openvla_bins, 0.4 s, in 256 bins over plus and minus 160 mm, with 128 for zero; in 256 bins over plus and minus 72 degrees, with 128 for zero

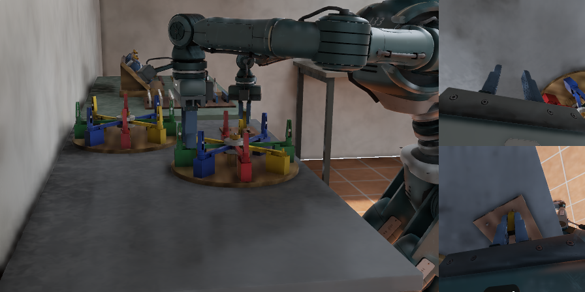R 88 -89 1961, 0 97 24, 99 4 -13, 12. L -59 -14 1108, -1 97 24, -19 -24 95, 40. Base. Camera 427, 0 -97 -24

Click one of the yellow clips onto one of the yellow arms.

124 92 110 128 119 126 0 128 128 128 128 128 128 94 128 128 128
